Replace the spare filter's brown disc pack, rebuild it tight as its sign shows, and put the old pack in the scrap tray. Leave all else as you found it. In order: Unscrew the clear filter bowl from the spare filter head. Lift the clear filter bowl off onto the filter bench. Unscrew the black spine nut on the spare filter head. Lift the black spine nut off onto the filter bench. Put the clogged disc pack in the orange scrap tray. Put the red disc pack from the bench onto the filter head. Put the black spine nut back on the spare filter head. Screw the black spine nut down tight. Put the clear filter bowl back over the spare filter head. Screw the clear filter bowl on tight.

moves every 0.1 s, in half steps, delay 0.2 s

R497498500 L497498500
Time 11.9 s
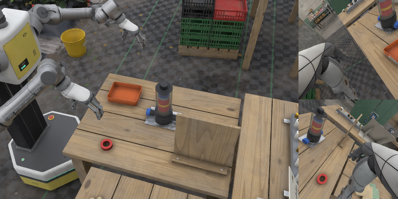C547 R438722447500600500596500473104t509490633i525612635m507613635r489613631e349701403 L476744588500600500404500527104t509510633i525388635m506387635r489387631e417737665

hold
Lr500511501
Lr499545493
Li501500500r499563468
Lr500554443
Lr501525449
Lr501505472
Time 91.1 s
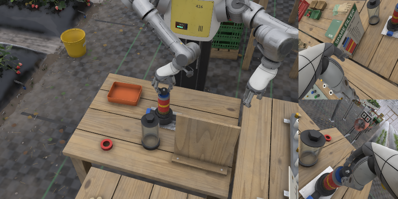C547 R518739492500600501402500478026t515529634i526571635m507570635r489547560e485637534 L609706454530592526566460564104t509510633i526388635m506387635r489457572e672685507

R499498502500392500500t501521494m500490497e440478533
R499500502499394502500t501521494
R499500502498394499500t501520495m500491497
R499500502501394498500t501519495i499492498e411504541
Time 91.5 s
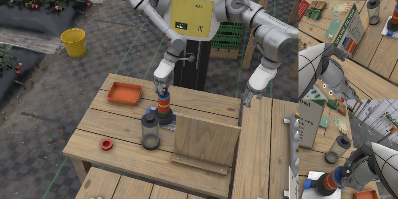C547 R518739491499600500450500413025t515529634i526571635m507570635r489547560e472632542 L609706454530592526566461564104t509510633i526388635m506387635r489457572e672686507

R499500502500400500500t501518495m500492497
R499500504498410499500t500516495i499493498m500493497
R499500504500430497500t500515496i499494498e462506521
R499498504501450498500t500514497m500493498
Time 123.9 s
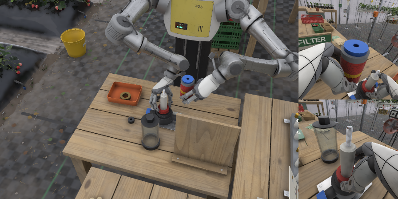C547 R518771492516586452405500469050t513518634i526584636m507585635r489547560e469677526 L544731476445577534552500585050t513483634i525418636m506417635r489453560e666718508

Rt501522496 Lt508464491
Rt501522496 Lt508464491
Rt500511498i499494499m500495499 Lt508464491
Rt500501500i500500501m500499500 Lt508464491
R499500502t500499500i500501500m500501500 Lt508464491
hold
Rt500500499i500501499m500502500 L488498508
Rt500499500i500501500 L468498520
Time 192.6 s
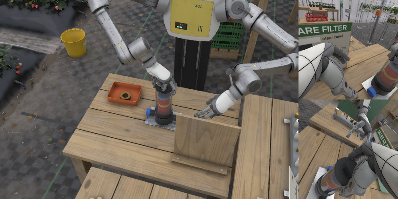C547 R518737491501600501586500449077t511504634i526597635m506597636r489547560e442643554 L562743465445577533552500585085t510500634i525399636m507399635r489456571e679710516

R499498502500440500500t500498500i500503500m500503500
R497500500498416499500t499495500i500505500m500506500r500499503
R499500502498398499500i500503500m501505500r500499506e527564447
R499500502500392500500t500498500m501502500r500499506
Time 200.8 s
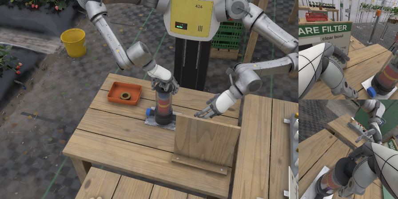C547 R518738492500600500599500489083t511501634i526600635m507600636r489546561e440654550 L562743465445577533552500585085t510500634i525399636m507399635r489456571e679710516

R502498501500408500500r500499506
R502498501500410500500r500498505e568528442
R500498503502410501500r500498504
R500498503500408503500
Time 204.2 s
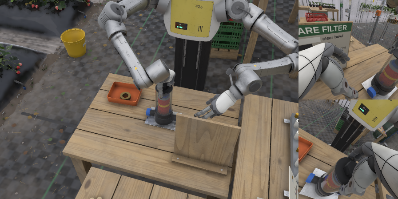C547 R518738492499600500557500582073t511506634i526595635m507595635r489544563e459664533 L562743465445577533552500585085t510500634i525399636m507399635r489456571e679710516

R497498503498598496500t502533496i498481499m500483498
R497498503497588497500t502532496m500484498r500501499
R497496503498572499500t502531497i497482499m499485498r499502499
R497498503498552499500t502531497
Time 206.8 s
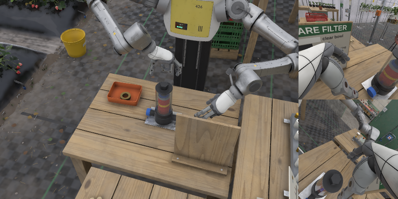C547 R518708491500600500600500497099t509493633i526609635m507609635r489543571e442641556 L562743465445577533552500585085t510500634i525399636m507399635r489456571e679710516

hold
hold
hold
hold
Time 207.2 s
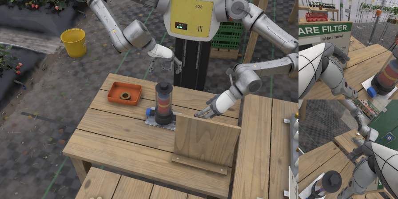C547 R518708491500600500600500498099t509493633i526609635m507609635r489543571e442641556 L562743465445577533552500585085t510500634i525399636m507399635r489456571e679710516

R500498503
hold
hold
hold
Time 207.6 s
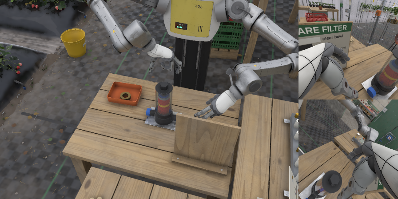C547 R518708491500600500600500498099t509493633i526609635m507609635r489543571e442641556 L562743465445577533552500585085t510500634i525399636m507399635r489456571e679710516

hold
hold
hold
hold
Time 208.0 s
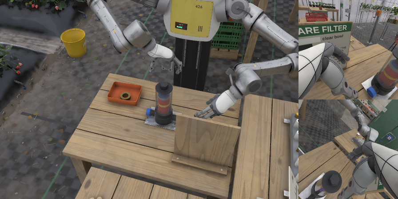C547 R518708491500600500600500498099t509493633i526609635m507609635r489543571e442641556 L562743465445577533552500585085t510500634i525399636m507399635r489456571e679710516

done
